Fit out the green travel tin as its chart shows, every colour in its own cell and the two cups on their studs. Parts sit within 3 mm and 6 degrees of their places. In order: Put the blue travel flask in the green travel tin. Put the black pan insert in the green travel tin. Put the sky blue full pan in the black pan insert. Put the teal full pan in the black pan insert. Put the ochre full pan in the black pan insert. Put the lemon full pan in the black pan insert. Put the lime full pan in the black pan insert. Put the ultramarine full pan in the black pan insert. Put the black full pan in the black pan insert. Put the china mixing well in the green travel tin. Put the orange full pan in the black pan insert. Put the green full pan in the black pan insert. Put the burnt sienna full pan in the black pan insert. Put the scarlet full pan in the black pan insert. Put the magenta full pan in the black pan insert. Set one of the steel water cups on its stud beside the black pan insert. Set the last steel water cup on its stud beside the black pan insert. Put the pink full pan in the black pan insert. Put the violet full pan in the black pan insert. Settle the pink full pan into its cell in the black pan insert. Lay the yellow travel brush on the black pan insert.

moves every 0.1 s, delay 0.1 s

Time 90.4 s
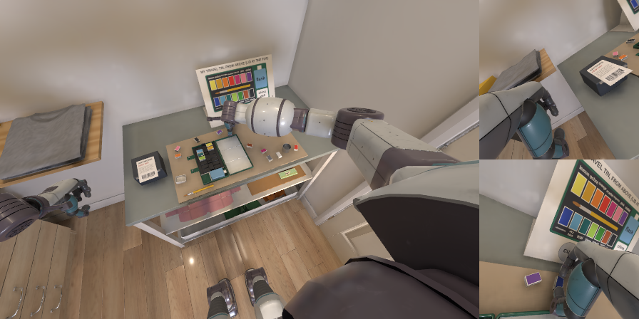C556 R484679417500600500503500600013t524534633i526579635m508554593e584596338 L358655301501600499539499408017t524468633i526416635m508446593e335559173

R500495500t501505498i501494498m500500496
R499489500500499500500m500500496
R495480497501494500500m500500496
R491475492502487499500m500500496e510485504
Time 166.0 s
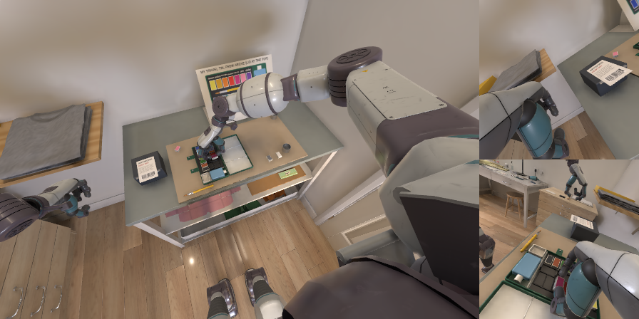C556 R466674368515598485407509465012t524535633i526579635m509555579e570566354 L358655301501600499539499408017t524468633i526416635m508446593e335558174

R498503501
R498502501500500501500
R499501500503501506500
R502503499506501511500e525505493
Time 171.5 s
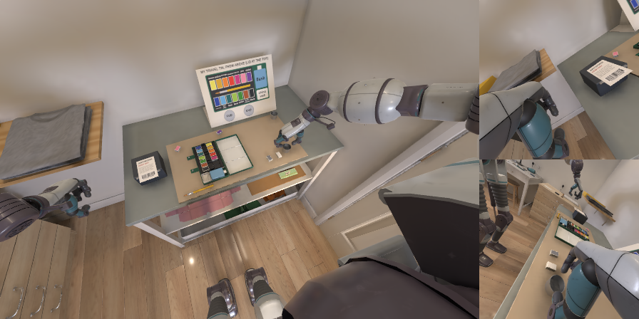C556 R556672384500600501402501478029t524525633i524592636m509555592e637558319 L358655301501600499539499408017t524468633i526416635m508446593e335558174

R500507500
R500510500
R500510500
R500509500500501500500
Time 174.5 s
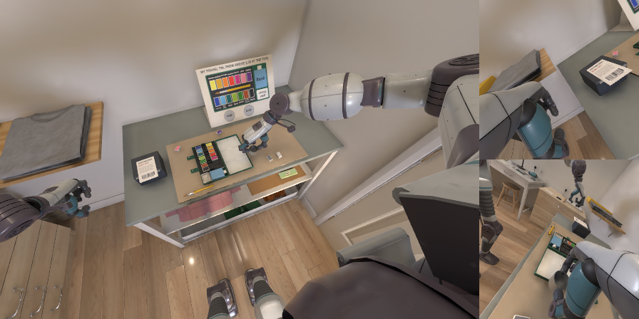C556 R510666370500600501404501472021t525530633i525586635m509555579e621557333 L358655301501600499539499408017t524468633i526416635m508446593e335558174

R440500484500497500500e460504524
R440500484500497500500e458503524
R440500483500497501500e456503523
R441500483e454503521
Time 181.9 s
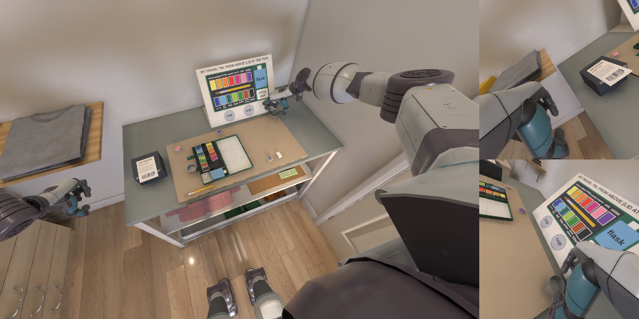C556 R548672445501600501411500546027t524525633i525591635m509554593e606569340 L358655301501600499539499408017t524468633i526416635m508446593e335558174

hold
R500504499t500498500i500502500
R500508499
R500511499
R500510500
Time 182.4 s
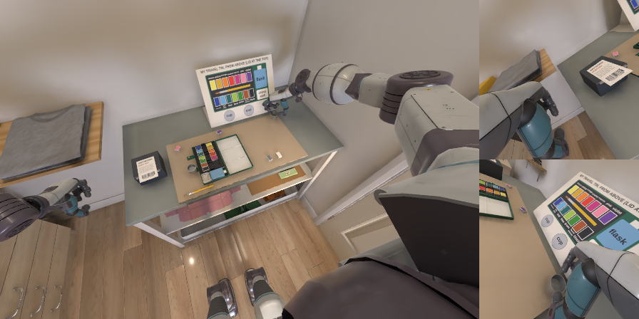C556 R548674444501600501411500546029t524524633i525592635m509554593e605570340 L358655301501600499539499408017t524468633i526416635m508446593e335558174

R500509500
R500507500
R499503500
R500501500
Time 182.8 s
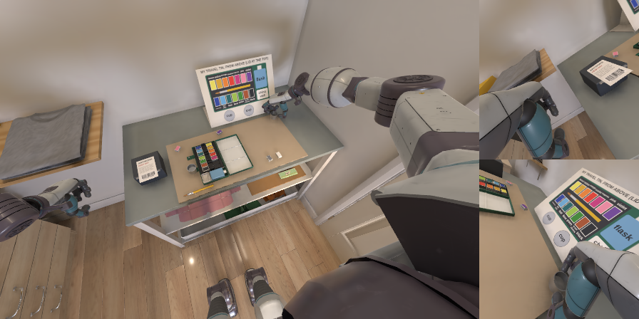C556 R548677444501600501411500546030t525523633i525593635m509554593e604573340 L358655301501600499539499408017t524468633i526416635m508446593e335558174

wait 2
Rt500502500i500498500
Rt500505500i500495500
hold
Rt499505500i500495500
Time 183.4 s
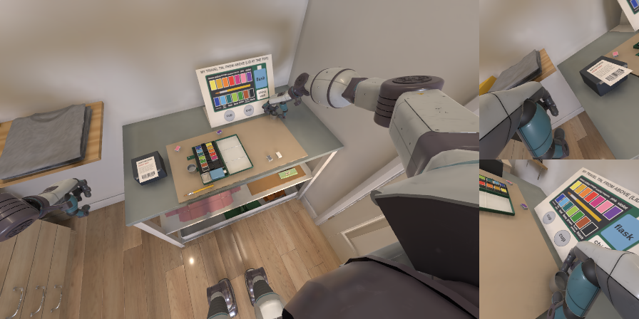C556 R548678444501600501411500546027t525525633i525591635m509554593e604573340 L358655301501600499539499408017t524468633i526416635m508446593e335558174

Ri500495500
Rt500503500i501495500
Rt500499500i500499500
Rt501502499i501497499m500500497
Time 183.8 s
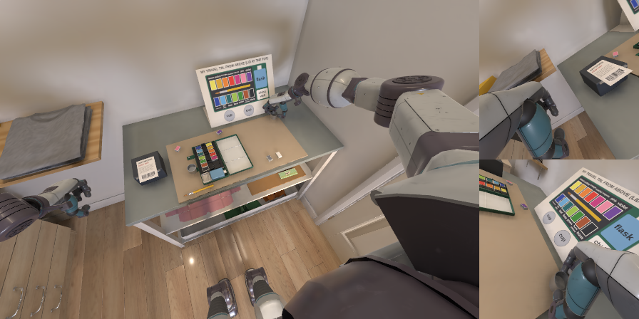C556 R548678444501600501411500546021t524529633i525586635m509554593e604573340 L358655301501600499539499408017t524468633i526416635m508446593e335558174

Rt501505498i501495497m500499496
hold
R500499500t501507498i501493498m500500496e500496502
R500494500m500500496
R499487499t500506499m500500496
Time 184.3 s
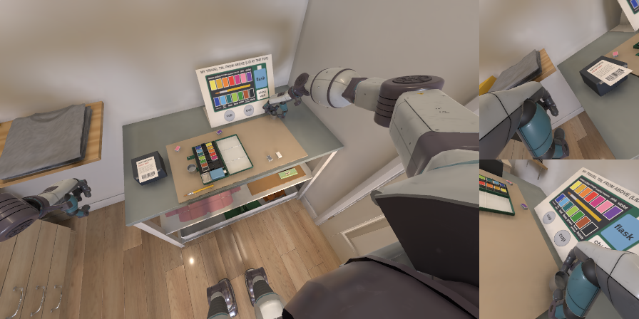C556 R548678444501600501411500546020t525530633i526586634m509554589e604573340 L358655301501600499539499408017t524468633i526416635m508446593e335558174

R493479495500499500500m500500496
R484474490500497500500
R471477481499494500500m500500496e508481500
R458485473499491500500e503485502
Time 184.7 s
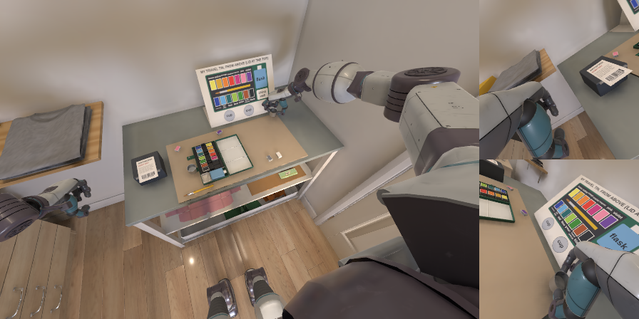C557 R545670442501600502410500544020t524530633i526586635m509554583e608567340 L358655301501600499539499408017t524468633i526416635m508446593e335558174

R450493468499489500500m500501497e498491504
R448497466500488500500e494495505
R447499466500488500500e490497506
R446498466499488501500e486498508
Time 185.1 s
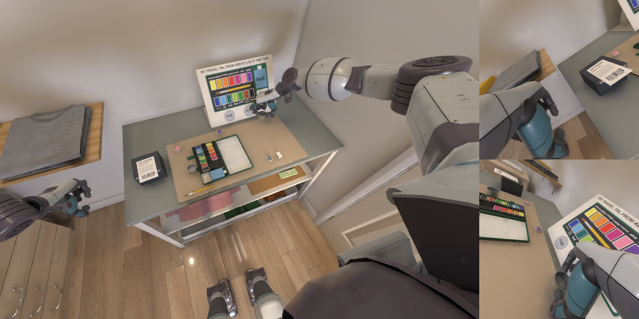C556 R529666431501600501406501533020t524530633i526586635m509555580e608562341 L358655300501600499539499408017t524468633i526416635m508446593e335558174

R446501465499488501500e483500509
R447501466499488500500e482500509
R446498467500489500500e479500510
R447500465499489500500e477501511
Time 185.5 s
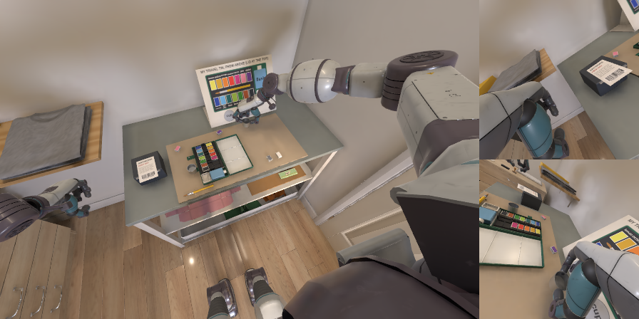C556 R503665415500600501401500514020t524530633i526586635m509555580e601561345 L358655301501600499539499408017t524468633i526416635m508446593e335558174

R447500465499488501500e474501511
R447500466499488501500e471502511
R447499467500488500500e469502510
R447500466500489500500e467503510
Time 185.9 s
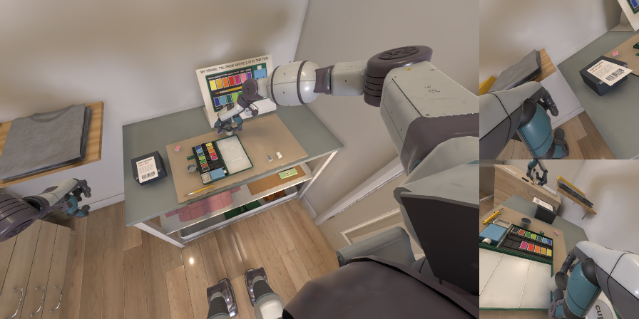C556 R481665401500600501400500497020t524530633i526586635m509555580e590561349 L358655301501600499539499408017t524468633i526416635m508446593e335558174

R446500465500489500500e465504510
R446500466500488501500e462504509
R447499466500488501500
R448499467500489500500
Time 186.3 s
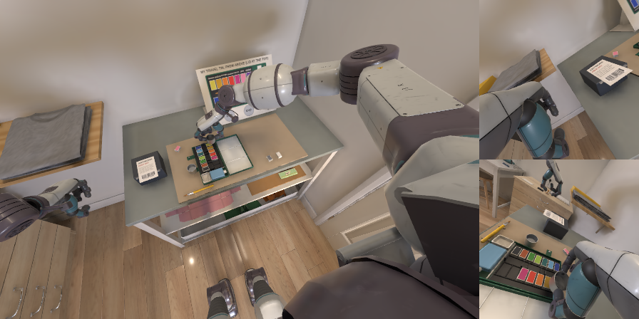C556 R458666386500600501402500480020t524530633i526585635m509555580e575563353 L358655301501600499539499408017t524468633i526416635m508446593e335558174

R451503468499490500500e458507505
R456505472499491500500
R470507481500493500500
R483508489500496501500
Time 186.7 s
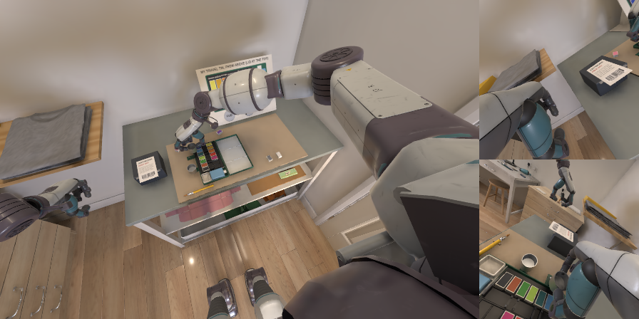C556 R438667373500600500406500466020t524530633i526585635m509555580e558565355 L358655301501600499539499408017t524468633i526416635m508446593e335558174

R494506496
R499503498
hold
hold
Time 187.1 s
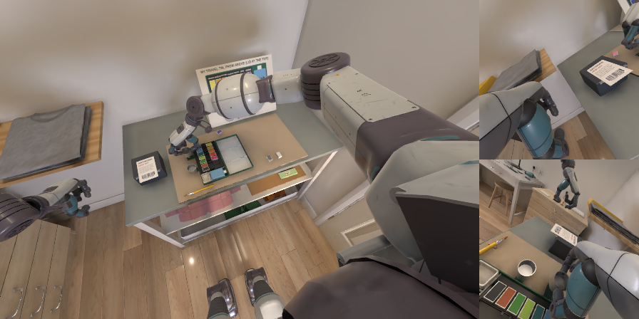C557 R433669370499600500407500462020t524530633i526585635m509555580e554568355 L358655301501600499539499408017t524468633i526416635m508446593e335558174

hold
hold
R500506500500500499500t502506498m500501499
R500512500
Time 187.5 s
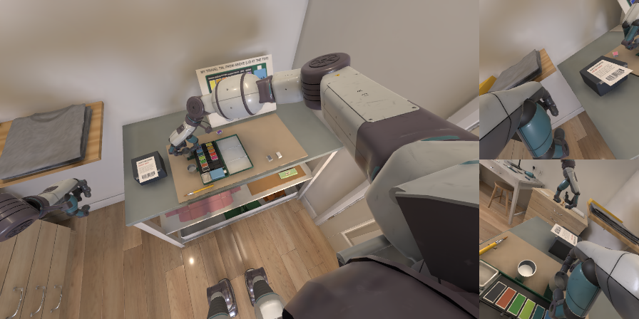C556 R433669370499600500407499462020t524530633i526585635m509555580e554569355 L358655301501600499539499408017t524468633i526416635m508446593e335558174

R499515500500500499500
R499512501e494504499
R499508500
R500506500
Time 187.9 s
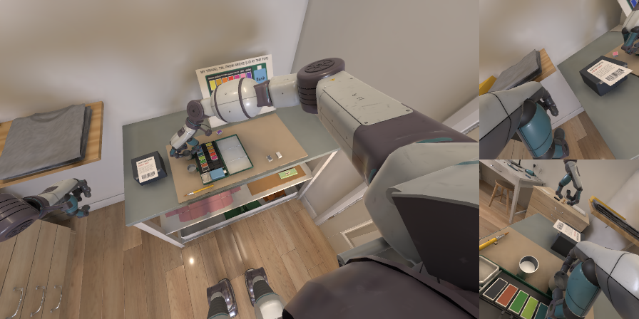C557 R433674370501600500407501462021t526530633i526586635m509556579e552571354 L358655301501600499539499408017t524468633i526416635m508446593e335558174

R501506500
R501504500
R500505500
R500504500
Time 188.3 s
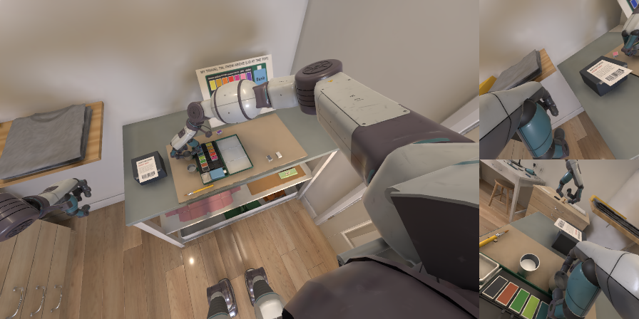C556 R433676370501600500407501462021t526530633i526586635m509556579e551572354 L358655301501600499539499408017t524468633i526416635m508446593e335559174

R500502500
hold
hold
hold
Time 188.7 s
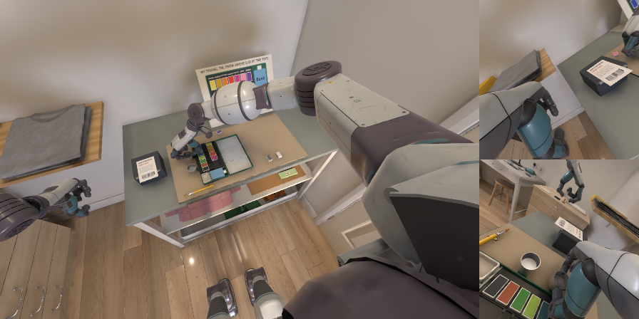C556 R433677371500600501407501462021t526530633i526585635m509556579e551573354 L358655301501600499539499408017t524468633i526416635m508446593e335559174

Rt499504499i500495499
Rt500501500i500498500
Rt500499500i500501500
hold
Rt500499500i500501500
Rt500499500i500501500
Rt500497500i500503500
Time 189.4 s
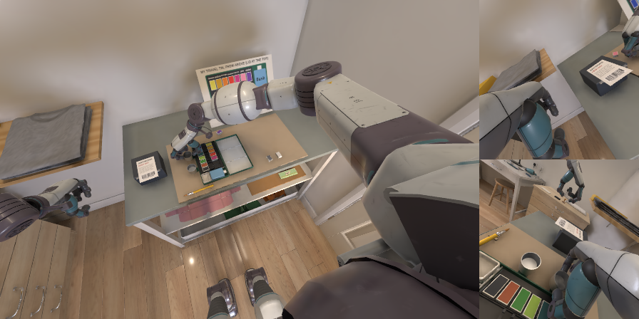C556 R433678370501600500407501462023t526529633i525587635m509556579e551573354 L358655301501600499539499408017t524468633i526416635m508446593e335558174

Rt500496500
hold
Rt500499500m500499505
Rt499501500m500500507 L500499500
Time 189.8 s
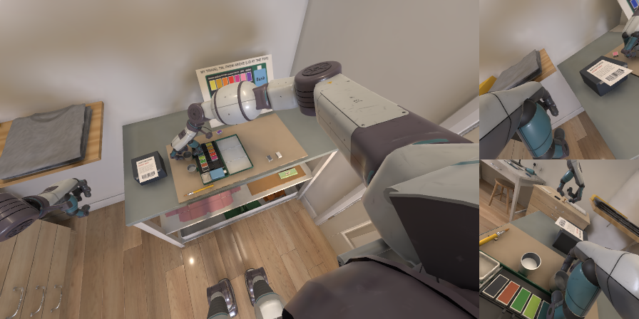C556 R433678370501600501407501462028t526525633i525590635m509556579e551573354 L358655301501600499539499408017t524468633i526416635m508446593e335558174

Rm500500507 L500491500
R500499500m500500507 L501480500
R500494500i499500500m500499506 L502463502
R501490500t499500500m500499506 L504451505500501500500
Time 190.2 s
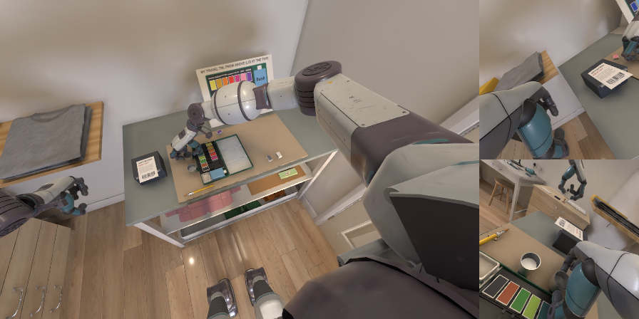C556 R433677370501600501407501462027t525526633i525590635m509555588e551573354 L358650301501600499539499408017t524468633i526416635m508446593e334554174

R506483502500504500500 L507443511500502500500
R511480503500508500500 L511446515500503500500
R515482504500512500500e520473506 L514459518500504500500
R518487504500514500500 L515475519500505499500e504559501
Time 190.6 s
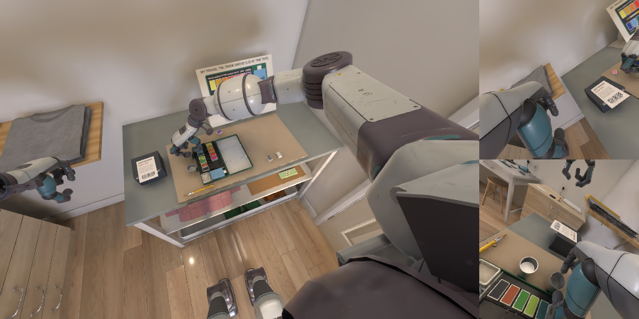C557 R435671371501600501405501468026t524526633i525590635m509554592e555568355 L361630305500600500536500407017t524468633i526416635m508446593e333538177

R519490505500515499500 L515483520499505499500e505569508
R519489506500516500500 L515485524500506500500e506564517
R522492506500518500500 L518492526500506500500
R526495507500519500500e516469501 L521499528500506500500
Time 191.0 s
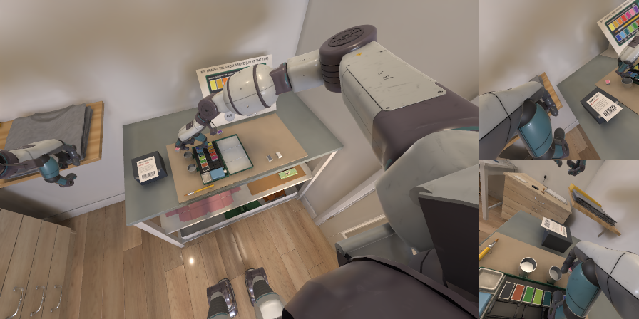C556 R444666373501600501400501492026t524526633i525590635m509555592e563555357 L368620315501600500528500404017t524468633i526416635m508446593e335563180

R525492508500520500500e521478498 L521498529500506500500
R526494506500521500500e533499494 L522500530500507500500
R527497504500522500500e544522489 L523501531500507501500
R528495507500523500500e549535484 L524500532500507501500
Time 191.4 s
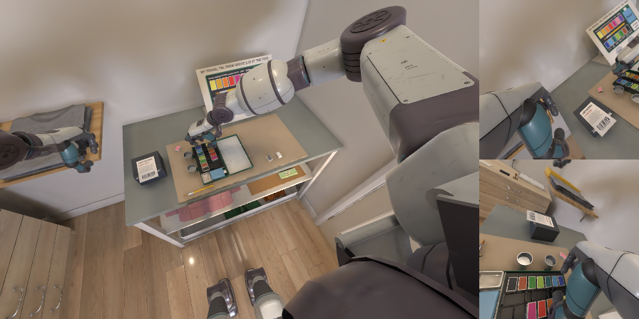C556 R455663375501600500402501521026t524526633i525590635m509555592e573547356 L377620327501600499519499402017t524468633i526416635m508446593e338583194

R533492511501527500500e550535479 L527498537501508500500
R540494511501531500500 L532500544500510500500
R543493512501534500500 L534500548500511500500
R544494512501535500500 L536501550500512500500
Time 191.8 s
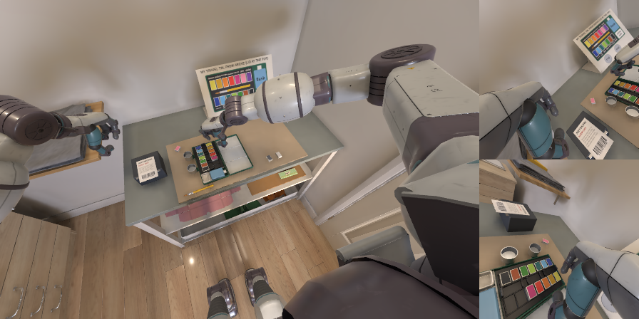C556 R469660380501600500419501558026t524526633i525590635m509555592e593561349 L389620344501600499506499400017t524468633i526416635m508446593e344596214

R544494512501536500500e529513483 L536501550501512500500
R544494511501536500500e523508486 L535500549501511501500
R540494510501533500500 L533507547501510500500e529516549
R536493508500529499500 L532517544501510500500e531518542
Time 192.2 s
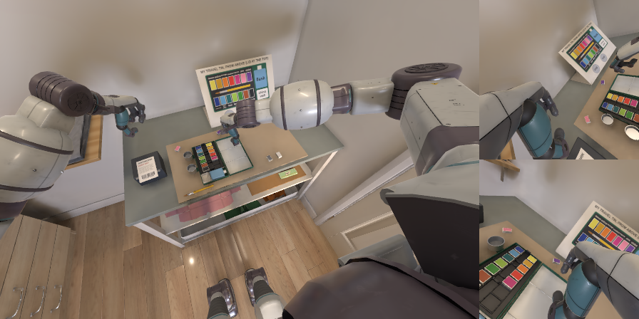C557 R488657385499600500458500591026t524526633i525590635m509555592e607566341 L403620364500600499489499401017t524468633i526416635m508446593e353603238

R527495506500522499500 L527534536501509500500
R518497504500515499500 L519546527501506500500
R509499501500508498500 L512556518501504500500
L507559511
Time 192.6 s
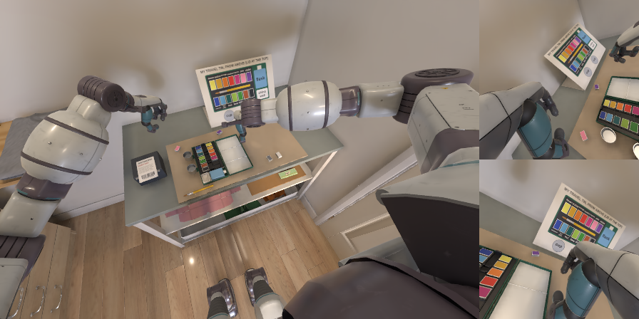C557 R498655387498600500484499599026t524526633i525590635m509555592e611567337 L413632378501600499478499402017t524468633i526416635m508446593e364610252

L504561507502501500500
L503562504502501500500
R500500500 L501559502
L500554501
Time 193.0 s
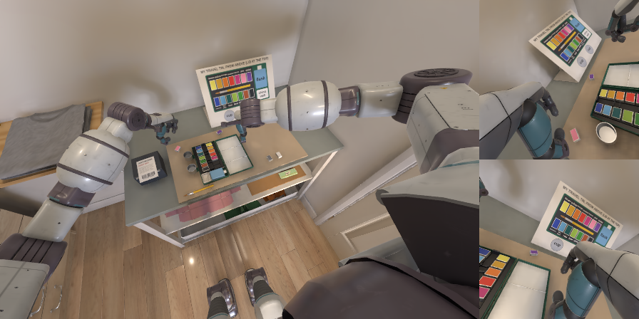C556 R499655387500600501487499599026t524526633i525590635m509555592e611567338 L416656382501600500475500403017t524468633i526416635m508446593e371618251

L499542499
L498529498
L498516498
L499507499500500500500
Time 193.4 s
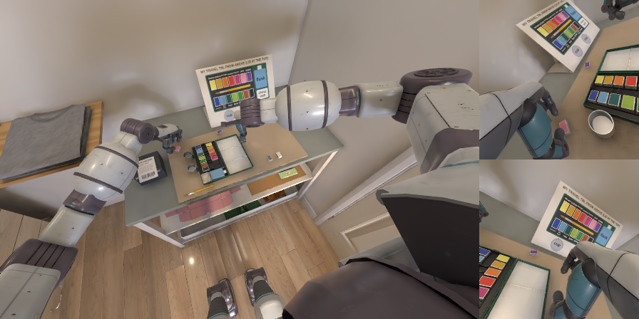C557 R499655387500600501487500599026t524526633i525590635m509555592e611567338 L416674382501600500475500403017t524468633i526416635m508446593e376623249

hold
hold
L500504499
L500507499
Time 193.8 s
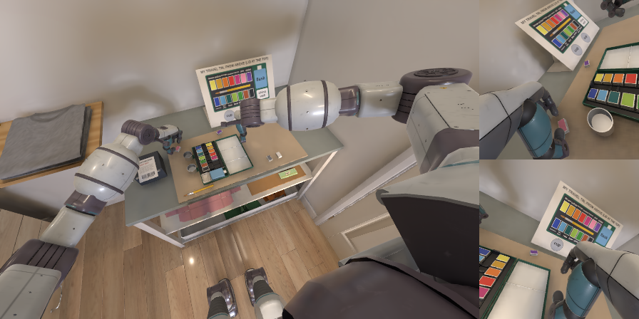C556 R499655387500600500487500599026t524526633i525590635m509555592e611567338 L416676382501600500475500403017t524468633i526416635m508446593e376624248

hold
hold
hold
L500504500
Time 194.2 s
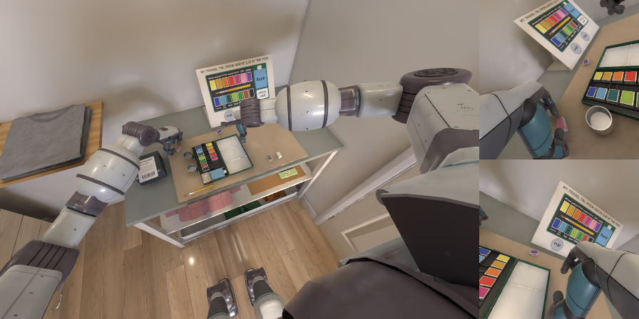C556 R499655387500600500487500599026t524526633i525590635m509555592e611567338 L416677382501600500475500403017t524468633i526416635m508446593e376624248

L500508500
L501509500
L500507500
hold
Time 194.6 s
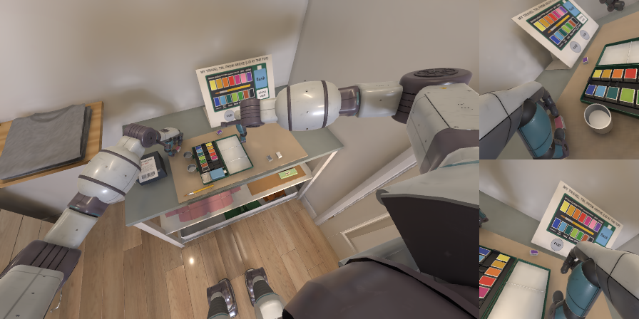C556 R499655387500600500487500599026t524526633i525590635m509555592e611567338 L416680382501600500475500403017t524468633i526416635m508446593e377625248

L500502499
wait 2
Lt500499500i500501500
Lt500495500i500505500
hold
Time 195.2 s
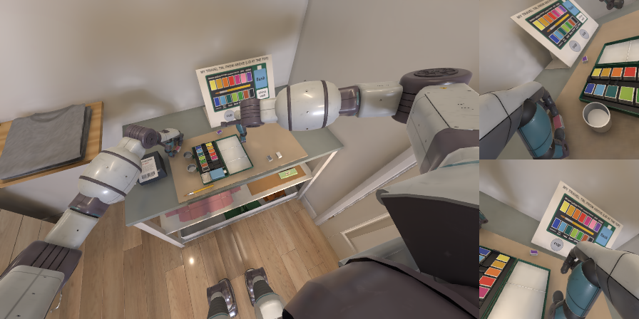C556 R499655387500600500487500599026t524526633i525590635m509555592e611567338 L416681382501600500475500403017t524468633i526416635m508446593e377625248

Li501505500
Lt500500499i500501499
Lt500498499i500502499m500500497
Lt501496498i501504498m500501496
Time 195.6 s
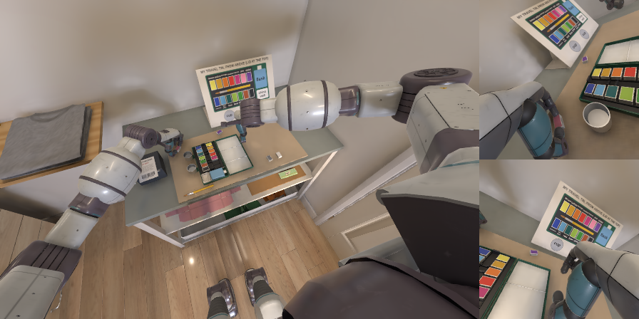C556 R499655387500600500487500599026t524526633i525590635m509555592e611567338 L416681382501600500475500403013t524466633i526419636m508446593e377625248

hold
L500499500t501495498i501506498m500500496
L500495500t500495499m500500496
L500490500m500500496
